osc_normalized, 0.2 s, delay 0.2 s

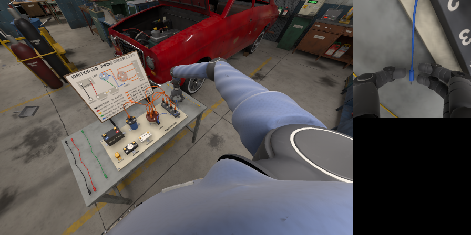R 943 -424 827, 1 1 -100, 31 95 1, 23, tips 0 -24 159, 15 22 160, -15 21 160. Base. Camera 128 -39 1722, 55 -26 -79, -43 -90 0

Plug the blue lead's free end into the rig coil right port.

[-0.003, 0.001, -0.005, 0.000, 0.000, 0.000, 0.71, 0.000, 0.000, 0.000, 0.000, 0.000, 0.000, 0.000, 0.000, 0.000, 0.000, 0.000, 0.000]
